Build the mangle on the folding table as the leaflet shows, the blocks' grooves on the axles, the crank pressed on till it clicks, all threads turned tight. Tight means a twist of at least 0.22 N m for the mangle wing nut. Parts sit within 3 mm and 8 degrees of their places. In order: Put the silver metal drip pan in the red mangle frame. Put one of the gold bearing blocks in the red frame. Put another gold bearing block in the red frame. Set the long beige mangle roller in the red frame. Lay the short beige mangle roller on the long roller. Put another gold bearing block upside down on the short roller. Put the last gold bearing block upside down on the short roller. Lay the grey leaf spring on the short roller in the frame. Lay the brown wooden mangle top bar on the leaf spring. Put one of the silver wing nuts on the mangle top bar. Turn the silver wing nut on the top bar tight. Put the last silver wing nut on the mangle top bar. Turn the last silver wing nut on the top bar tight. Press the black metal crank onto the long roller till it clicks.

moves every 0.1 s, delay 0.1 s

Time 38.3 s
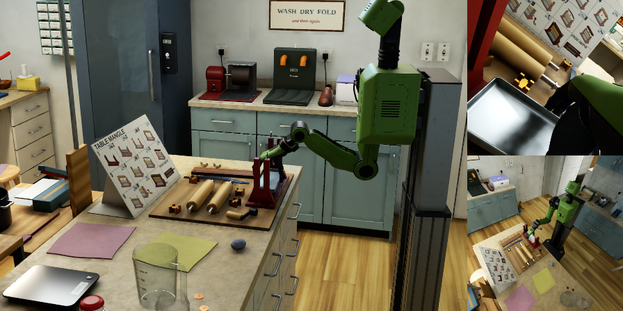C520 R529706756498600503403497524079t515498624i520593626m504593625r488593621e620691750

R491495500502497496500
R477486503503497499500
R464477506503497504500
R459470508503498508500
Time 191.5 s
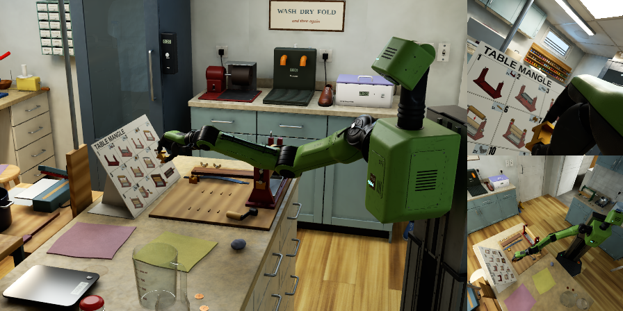C520 R433669725448580530442441557013t514527624i515566625m506545563r490544555e544663688

R498488496499499505500
hold
hold
hold
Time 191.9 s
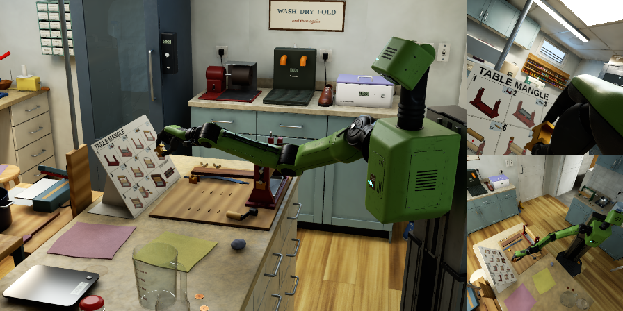C520 R432665723443577528445439557013t514527624i515566625m506545563r490544555e544663688

B500500497
B500500489
B500500477
R501499501 B500500464
B500500452
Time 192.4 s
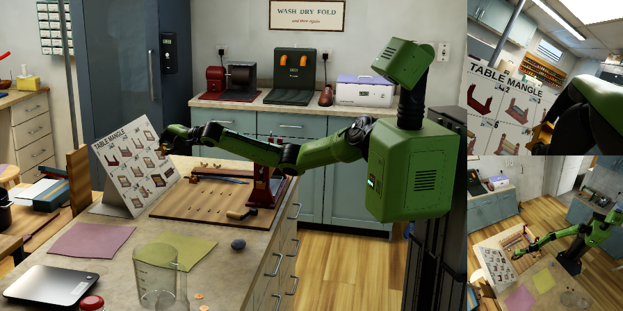C520 R437665731445577531447439559013t514527624i515566625m506545563r490544555e550663693

R501499501 B500500442
R501500501 B500500434
B500500428
B500500424
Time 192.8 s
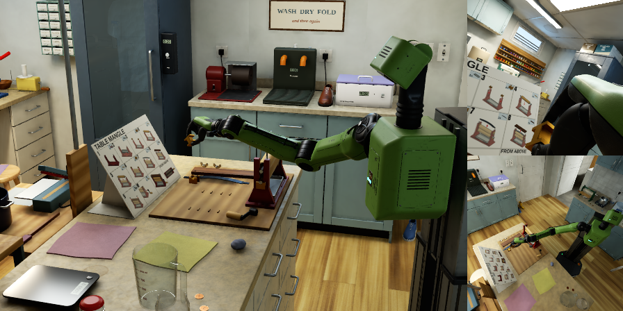C520 R465665762451577540459439567013t514527624i515566625m506545563r490544555e570663704

R501499500 B500500422
B500500421
R501499499 B500500421
B500500426
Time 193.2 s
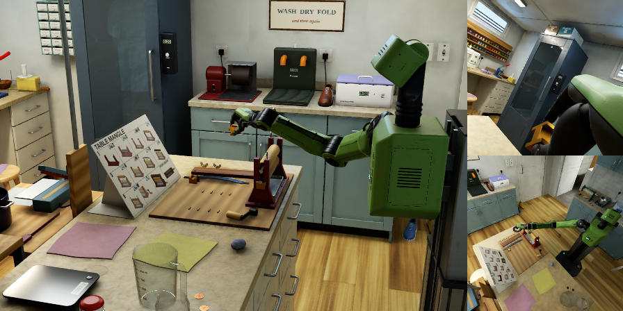C520 R508665792461577550475439575013t514527624i515566625m506545563r490544555e597663712

B500500432
B500500440
B500500449
R499499499 B500500460
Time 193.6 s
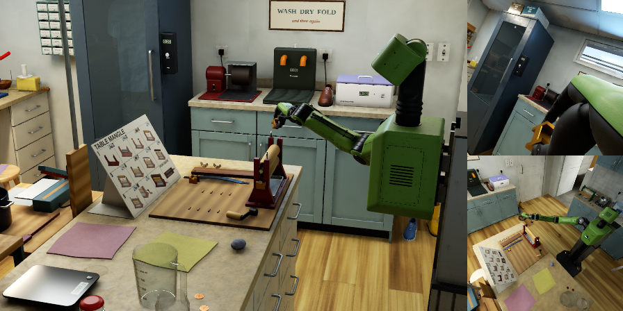C520 R548665810471577557490439578013t514527624i515566625m506545563r490544555e619663714

B500500471
R498499499 B500500484
R497499499
hold
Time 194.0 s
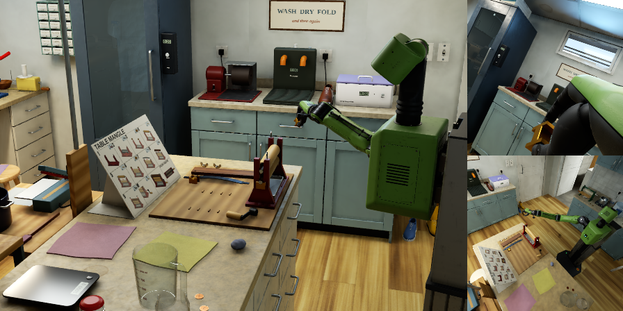C520 R564665815476577559496439579013t514527624i515566625m506545563r490544555e625663714

hold
hold
hold
R497501496500500504500
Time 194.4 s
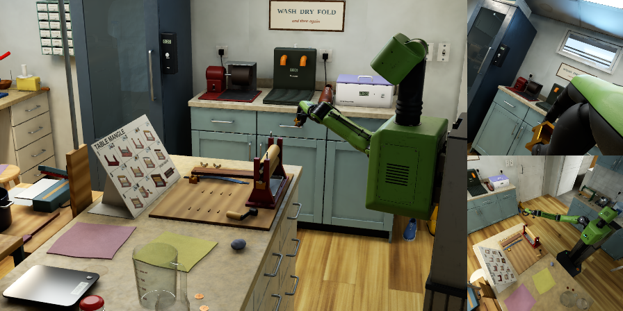C520 R564665814476577559496439579013t514527624i515566625m506545563r490544555e625663714

R493502492500499508500
R489502488500497512500
R485501486500496515500
R483500484499495516500
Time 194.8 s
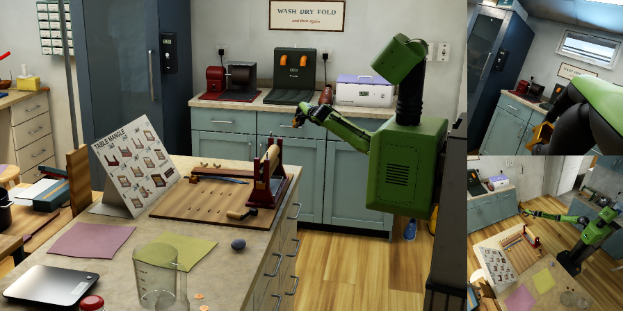C520 R560665811464573558501439579013t514527624i515566625m506545563r490544555e628665713

R483499484499495517500
R485498485498495517500
R487498486497496517500
R488498486495496517500
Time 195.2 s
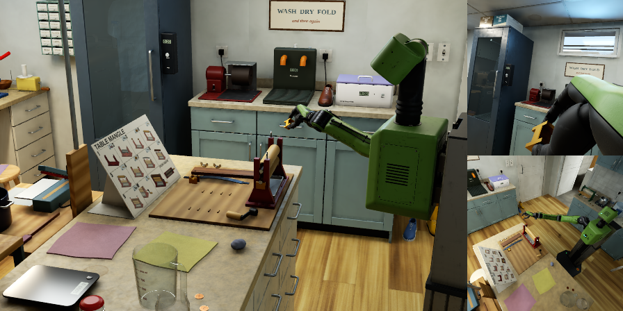C520 R552665805443563553511442581013t514527624i515566625m506545563r490544555e631667711

R489498486495496517500
R491499486494497516500
R492499487493497516500
R493500487493497516500
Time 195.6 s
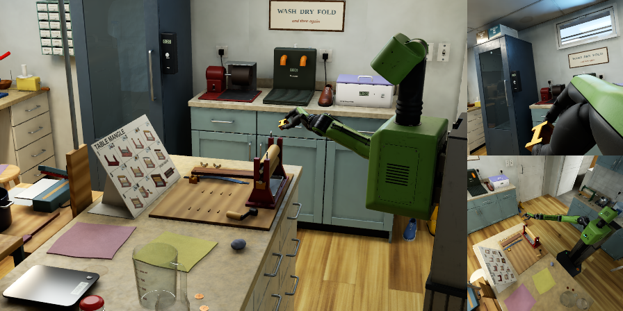C520 R547663799427551545520452586013t514527624i515566625m506545563r490544555e634669710

R493499487492497516500
R493500488492497515500
R493500488492497515500
R494501487491497515500
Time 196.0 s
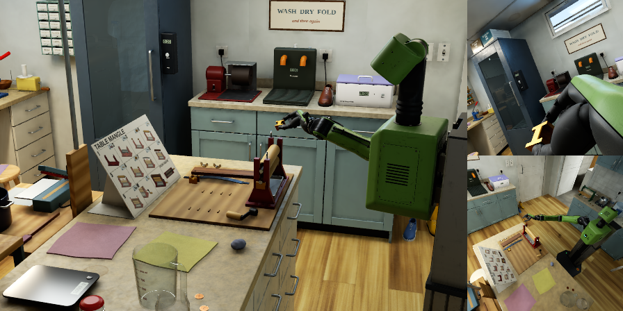C520 R544663793415537537525468591013t514527624i515566625m506545563r490544555e635670709

R495501487490497515500
R496501487490497515500
R496502488490497514500
R496503489491497512500t504524492
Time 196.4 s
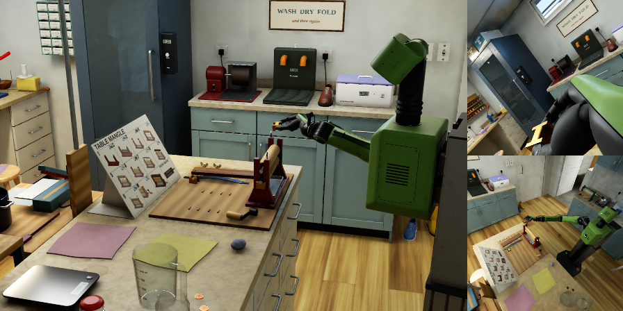C520 R541663788407522529527487595013t514527624i515566625m506545563r490544555e638671708

R497503490492498510500
R498502492494498508500
R499501495496499506500
R499501497498499503500
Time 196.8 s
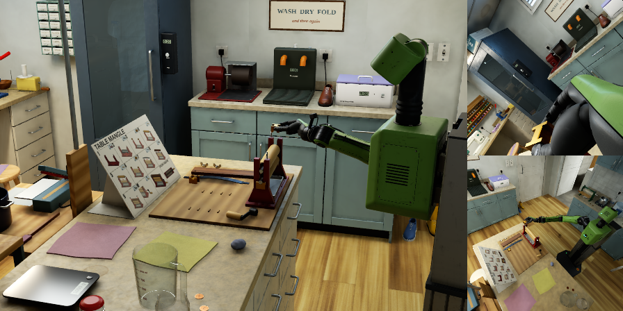C520 R540663784404511525525500597013t514527624i515566625m506545563r490544555e639672707

hold
hold
hold
R501506500500501498500
R501512500500502496500
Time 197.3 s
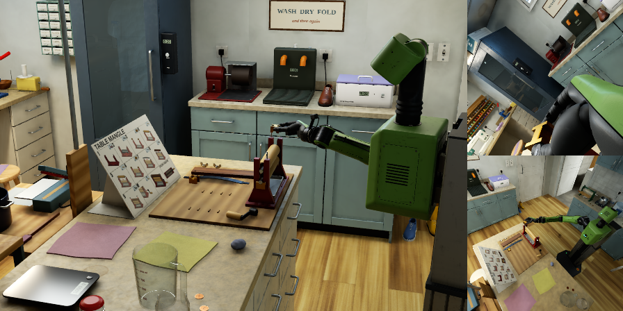C520 R540664784403510524524502597013t514527624i515566625m506545563r490544555e639672707

R501514500500501495500
R501511500500501496500
R501507500
R500503500
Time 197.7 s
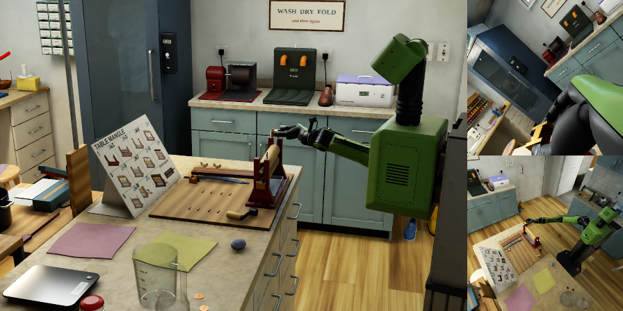C520 R540669784405516526526501597013t515527624i515566625m506545563r490544555e638674706

R500501500
hold
R500500498
R499500497
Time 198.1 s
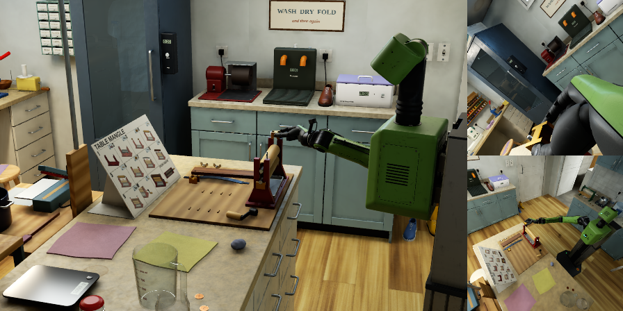C520 R540670784405516526526501597013t515527624i515566625m506545563r490544555e638674705

R499500498500500500500
R500500500
R500501501
R501502501
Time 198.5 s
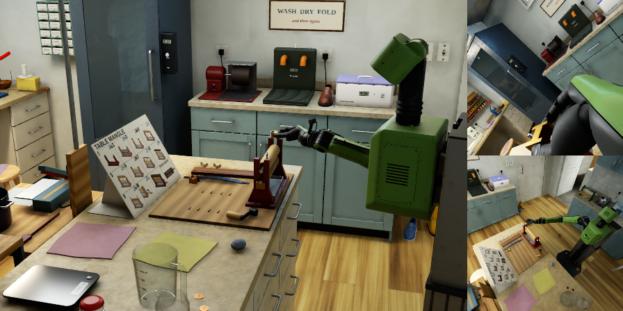C520 R540670784405516525526501597013t515527624i515566625m506545563r490544555e638674705

R500503500
R500504500
hold
hold
R500500501
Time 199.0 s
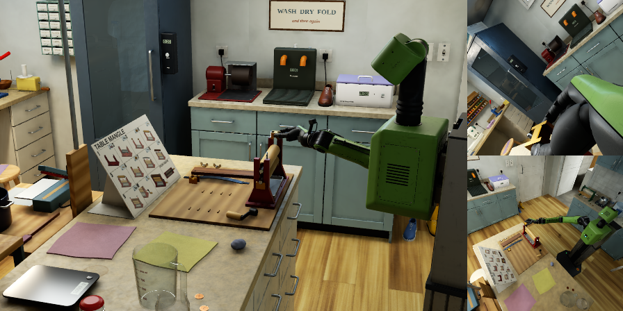C520 R540670784405516525526501597013t515527624i515566625m506545563r490544555e638674705

R500497501
R500494500500501501500
R500492499500500502500
R500494499
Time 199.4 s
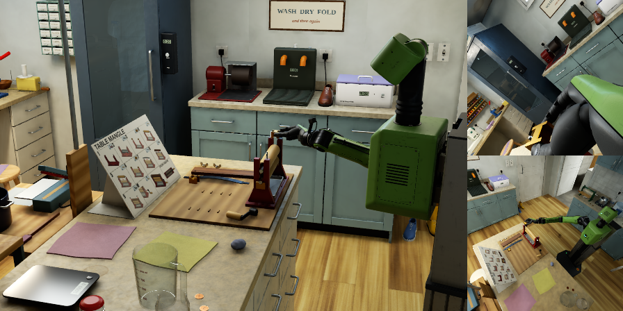C520 R540668784405515526526501596013t515527624i515566625m506545563r490544555e638674706

hold
R500499500
hold
R500500500
R500503499500500499500t502524492
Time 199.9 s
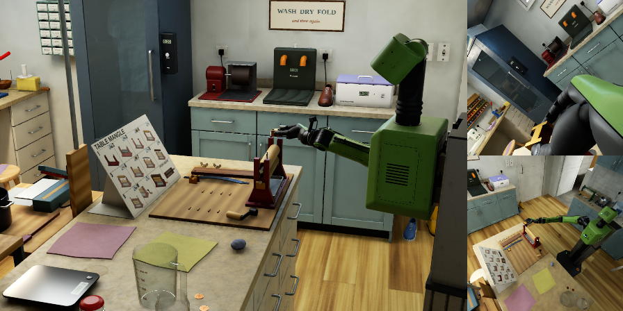C520 R540668784404515526526501597013t515527624i515566625m506545563r490544555e638673706

R500505499501500498500
R500505500501500498500
R500503501
hold
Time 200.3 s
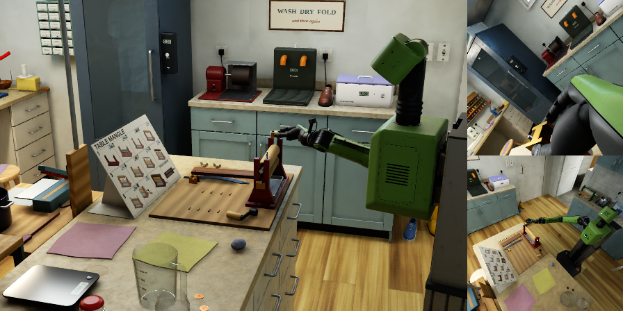C520 R540670785405517526526500597013t514527624i515566625m506545563r490544555e638674705

hold
R499500498
R499500497
hold
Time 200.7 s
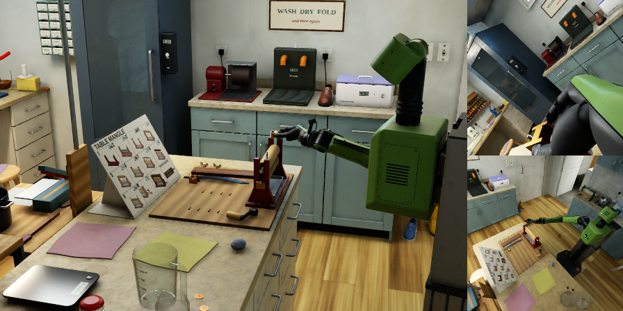C520 R540670784405517526526500597013t514528624i515566625m506545563r490544555e638674705

R500500499
R500501500500500500500
R500502500
R500502500
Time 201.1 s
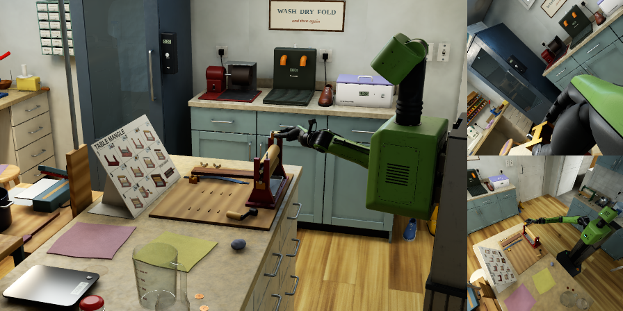C520 R540671784405517526526500597013t514528624i515566625m506545563r490544555e638674705

R500502500500500499500
R500502499
hold
hold
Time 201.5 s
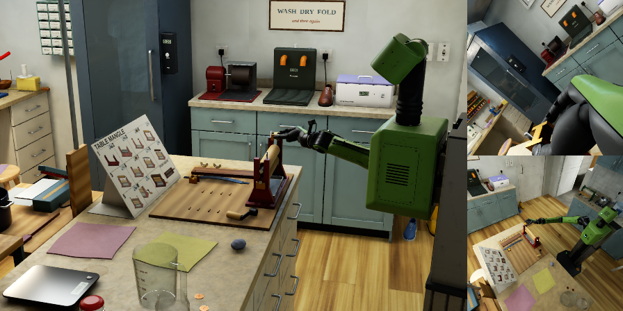C520 R540671784405518526526500597013t514528624i515566625m506545563r490544555e638675705

hold
R500506500499500500500
R500513500498500500500
R500515500498500500500
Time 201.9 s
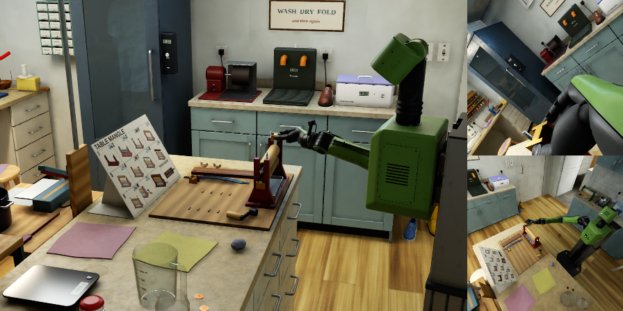C520 R540674784405518525526501597013t514528624i515566625m506545563r490544555e637676704

R499512499498500500500
R500507499
hold
R500500499
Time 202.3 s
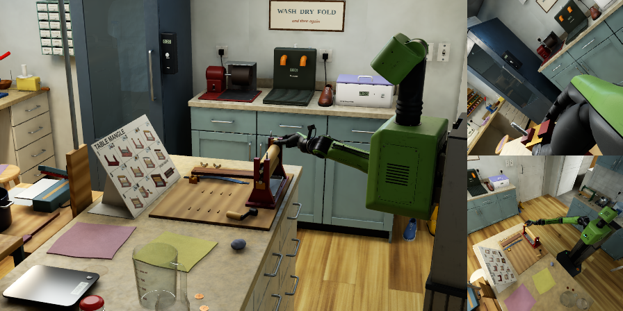C520 R540678784405518525526503597013t514528624i515566625m506545563r490544555e636677704

hold
Rt503519495i503483495
Rt501506499i501494499
Rt500499500i500501500
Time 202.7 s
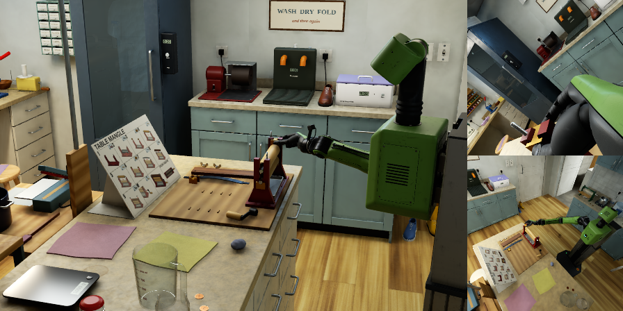C520 R540678784405518525526503596014t514527624i515567625m506545563r490544555e636677704

Rt500498500i500502500
Rt500497500i500503500
Rt500496500i500503500
Rt501493500i500506500m500499505r500498504
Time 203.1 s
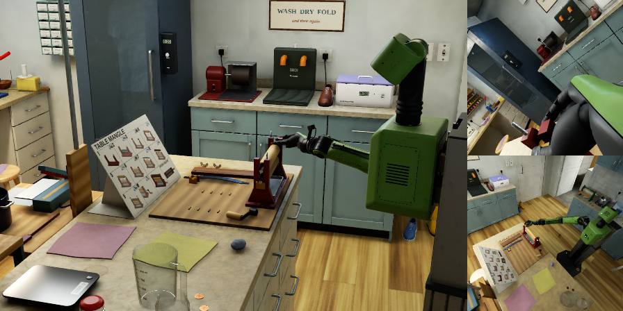C520 R540677784405518525526503597018t514524624i515570625m506545563r490544555e636677704

Rm500498507r500499505
Rm500498507r500499505
Rm500500506r500499506
Rm500500505
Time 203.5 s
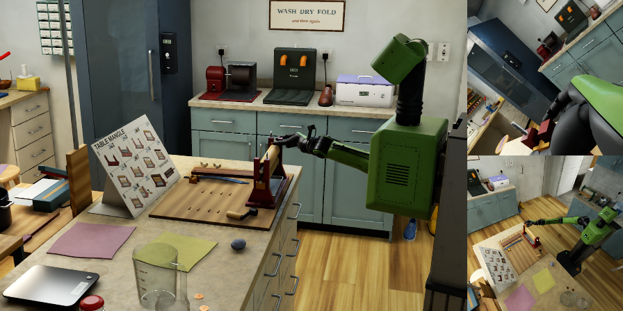C520 R540678784405518525526503597025t514519624i515575625m506543570r490542561e636677704

Rr500499504
Rr500499502
hold
hold
R508498498r500500501
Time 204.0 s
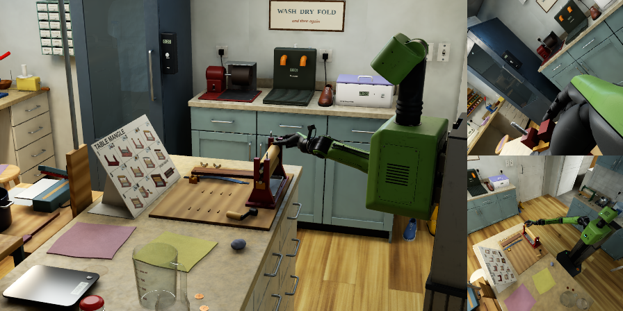C520 R540678784405518525526503597026t514518624i515575625m506543574r490540566e636677704

R516497496499500499500
R518496495499499499500
R515496495499499499500
R508498497
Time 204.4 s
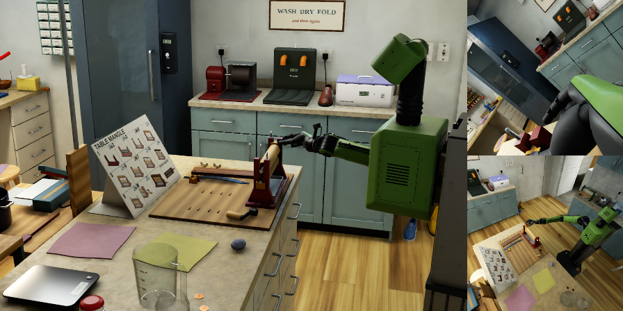C520 R546676783405520524525504597026t514518624i515575625m506543574r490540566e646671705

hold
hold
hold
R500499500
R500496500e500497500
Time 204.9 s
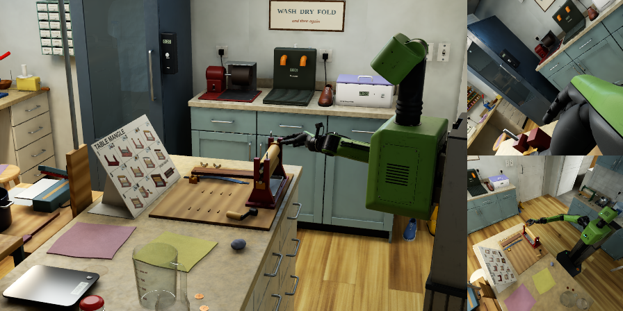C520 R547676782405520524525504597026t514518624i515575625m506543574r490540566e646670706

R500492500e500491500
R500486500e500485500
R500480499e500480500
R500475499e501477501
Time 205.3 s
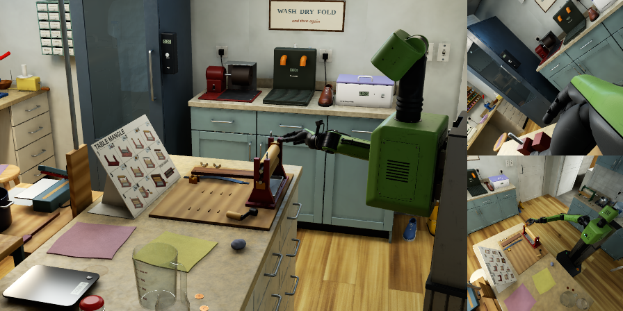C520 R547672782405520524525504597026t514518624i515575625m506543574r490540566e647665706

R500473500e501475501
R500474500e500476501
R500475500e500476501
R500475500e500477501
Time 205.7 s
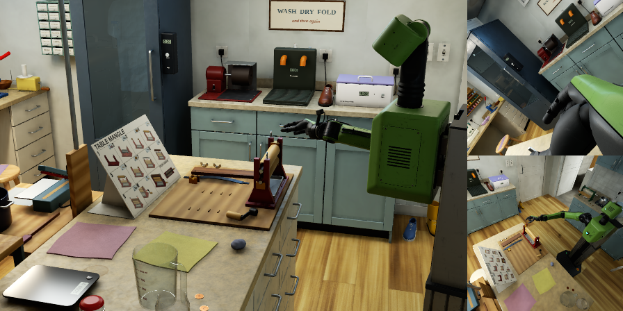C520 R547661782405520524525504597026t514518624i515575625m506543574r490540566e647654706

R499476500e500477500
R499477500e500478500
R500476500e500477500
R500476500e500477500
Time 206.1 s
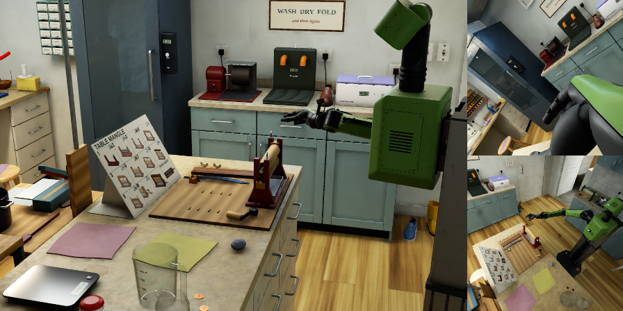C520 R547651782405520524525504597026t514518624i515575625m506543574r490540566e647644706

R500476500e500477500
R500477500e500478500
R499477500e500478500
R499477500e500477500
